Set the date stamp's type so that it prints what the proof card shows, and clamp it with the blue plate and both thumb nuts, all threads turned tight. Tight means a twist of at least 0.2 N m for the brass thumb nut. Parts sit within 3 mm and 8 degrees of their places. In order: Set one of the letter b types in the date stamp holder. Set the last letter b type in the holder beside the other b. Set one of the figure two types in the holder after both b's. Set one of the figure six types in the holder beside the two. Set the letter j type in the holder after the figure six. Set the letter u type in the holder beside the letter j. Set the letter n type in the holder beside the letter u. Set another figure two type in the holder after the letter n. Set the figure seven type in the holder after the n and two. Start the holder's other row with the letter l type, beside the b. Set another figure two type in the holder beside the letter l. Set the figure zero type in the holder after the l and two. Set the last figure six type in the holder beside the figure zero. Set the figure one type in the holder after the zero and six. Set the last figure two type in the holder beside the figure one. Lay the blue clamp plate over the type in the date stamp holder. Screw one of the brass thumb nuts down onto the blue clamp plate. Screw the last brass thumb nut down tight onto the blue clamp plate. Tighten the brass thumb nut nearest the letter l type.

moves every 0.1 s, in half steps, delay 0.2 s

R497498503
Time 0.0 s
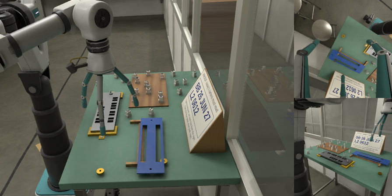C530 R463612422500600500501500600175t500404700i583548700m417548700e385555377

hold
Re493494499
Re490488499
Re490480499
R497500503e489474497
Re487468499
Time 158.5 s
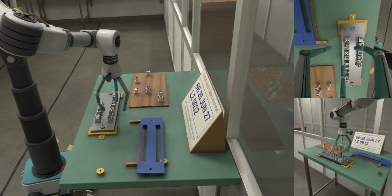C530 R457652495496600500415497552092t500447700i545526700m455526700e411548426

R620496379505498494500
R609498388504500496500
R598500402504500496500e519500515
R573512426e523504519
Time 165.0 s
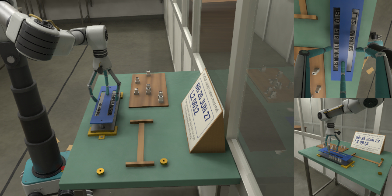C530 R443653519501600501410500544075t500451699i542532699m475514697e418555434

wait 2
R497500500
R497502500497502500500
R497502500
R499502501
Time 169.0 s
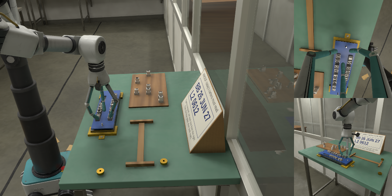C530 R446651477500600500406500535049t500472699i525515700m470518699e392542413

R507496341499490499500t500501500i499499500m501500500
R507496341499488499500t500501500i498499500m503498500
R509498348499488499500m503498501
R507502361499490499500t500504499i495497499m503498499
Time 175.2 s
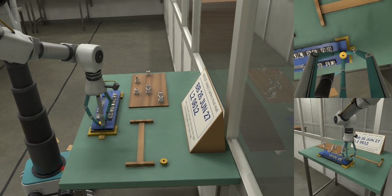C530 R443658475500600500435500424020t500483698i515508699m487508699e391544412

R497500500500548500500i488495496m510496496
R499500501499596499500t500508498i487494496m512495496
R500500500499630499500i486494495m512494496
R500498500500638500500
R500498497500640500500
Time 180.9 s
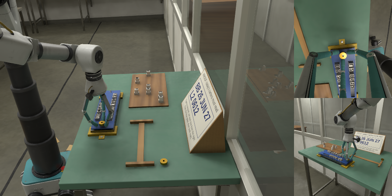C530 R443658475500600500413500549031t500478699i519511699m481511699e390545412

R497498503499356499500t500502500i499499500m502499500
R497496503499358499500t500504500i497498500m504498500
R497496503500366500500t500504500
R497498500500406500500t500504500i497498500m503498500
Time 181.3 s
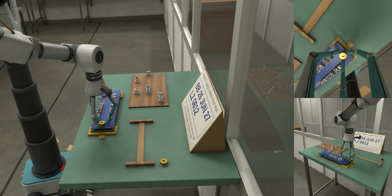C530 R444658475500600500403500474030t500478699i518511699m482511699e390544412

R497498500500452500500t500501500i499499500
Rt500505498i494497498m508496497
Rt500506497i492495497m511496496
Rt500507498m511496497
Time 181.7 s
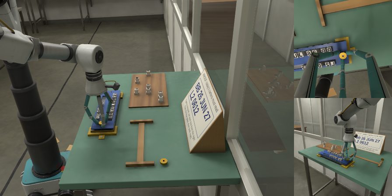C530 R443658475500600500437500422023t500482699i515509699m483508700e391544412

R499498501500508500500
R499496501500548500500i492495498m511497497
R499498501500594500500
R497498500500626500500
R497498500500638500500t500507498i489496496m511494496
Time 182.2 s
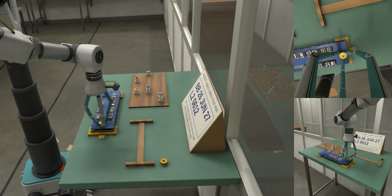C530 R443658475500600500431500427021t500484699i515508698m485508699e391544412

R497498500500642500500t500508498i487495496m512492496
R497498500500642500500t500509497i486494495m513492495
R497498500500642500500e500496500
R497498500500642500500
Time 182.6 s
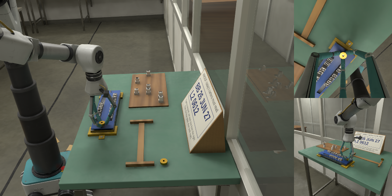C530 R444658475500600500400500499020t500484699i515508699m486508699e390545412

R497498500500642500500
R496498502500642500500
R497496503500642500500
R497498503500642500500
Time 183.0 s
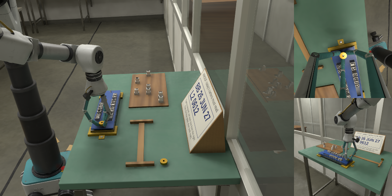C530 R444658475500600500435500576020t500485698i515508699m486508699e390545412

R497498503500642500500
R497498503500642500500
R499496501500642500500
R499496501500642500500
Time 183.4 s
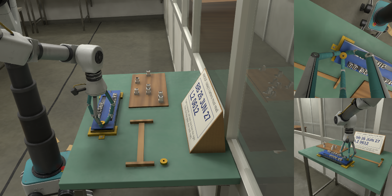C530 R443658475500600500516500599020t500484698i515508699m486508699e390545412

R499498501500642500500e499496499
R499498501500642500500
R499498501500642500500i486495496
R499498501500644500500
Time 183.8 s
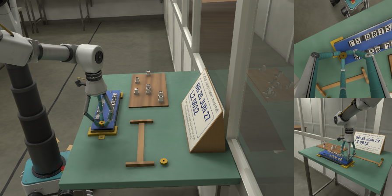C530 R443658475500600500586500551020t500484698i515508699m486508699e389546412

R499496501500644500500i485495495m512493496
R499496501499642499500
R499498501499642499500
R499498501499642499500e499498499
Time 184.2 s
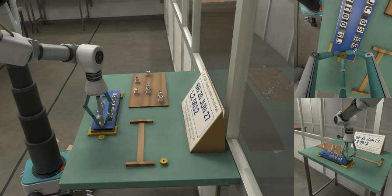C530 R443658475499600500594500467020t500484698i515508699m486507699e389546412

R499496501501642499500
R499496501501636499500t500507498i489496497m510495497
R499498501500602500500t500502499i497499499m504498499
R499498501500562500500t500499500i501500500m500501500
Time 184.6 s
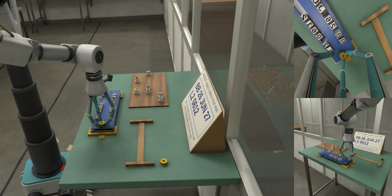C530 R443658475500600500545500411020t500484698i514508699m486507699e389547412

Rt500499500i501501500m499501500
R499498501499510499500t500498500i502501500m499501500
Ri502501500m499500500
Rt500499500
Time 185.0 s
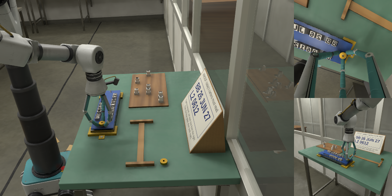C530 R443658475500600500488500401023t500482699i516508699m484509700e389547412

Rm499500499
R496498502500492500500m500500499
R497498500500450500500
R497496500500404500500t500499500i500501500m499501500
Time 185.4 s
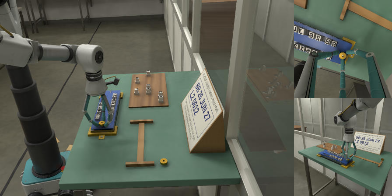C530 R444658475500600500487500401027t500481699i518509699m482509699e389547412

R499496501500372500500i501501500
R497498503500360500500t500499501m499502501
R497498503500356500500t500499501e503492500
R499498501500356500500
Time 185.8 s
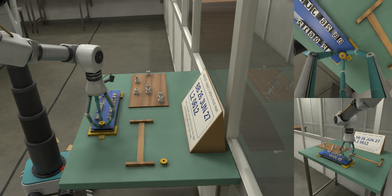C530 R444658475500600500543500410028t500480699i518510699m482510699e389547412

R499496501500356500500t500499500i500501501
R497498503500356500500
R497498503500356500500
R497498503500356500500
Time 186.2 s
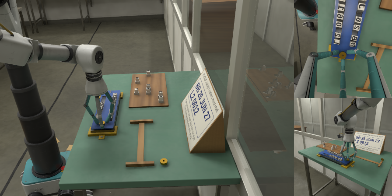C530 R444658475500600500597500476031t500478700i519511699m481511700e389546412

R499498501499356499500
R497498500499356499500
R497496500500356500500
R496496502499356501500e503492500
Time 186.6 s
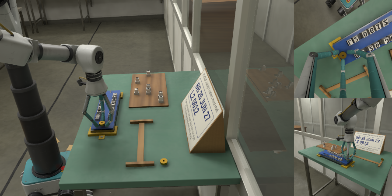C530 R444658475500600500586500551031t500478700i519511700m481511700e389546412

R499496501499356501500
R497498503499356499500
R497498503500356500500
R496498502500356500500
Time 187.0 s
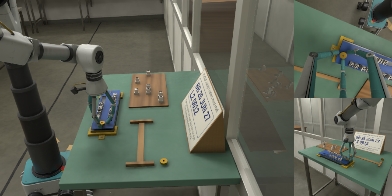C530 R444658475500600500504500600031t500478700i519511700m481511700e390545412

R499498501500356500500
R499498501500356500500
R499498501500356500500
R497496503500356500500e501490499
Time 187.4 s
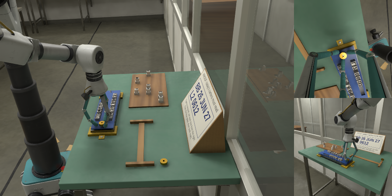C530 R443658475500600500433500574031t500478700i519511700m481511700e390545412

R497496503500356500500
R497496503500356500500t500503500i497498500m503498500
R496498502500358500500t500505500i495497500m505497500
R497498500501366499500t500505500
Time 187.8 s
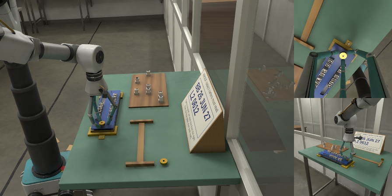C530 R444658475500600500401500484031t500478700i518511700m481511700e391544413

R497498500501406499500t500504499i495496498m505497498
R497498500500452500500t500507497i490494496m511495496
R499498501499484499500t500509497i488492495m516494495
Rt500506498i492495497m512498497
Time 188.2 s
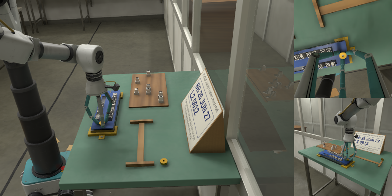C530 R443658475500600500436500423022t500483699i514509699m484507700e391544412

hold
Ri492494497m512498496
R497498500500508500500
R497498500500548500500t500507498i490494496m514497495
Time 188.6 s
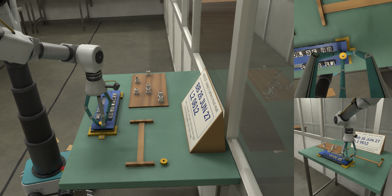C530 R444658475500600500438500421021t500484699i514509699m484507700e391544413

R497496500500594500500t500508498i489493496m515496496
R499496501500628500500t500509497i486493495m515494495
R500496500500640500500
R499498499500642500500i485494495
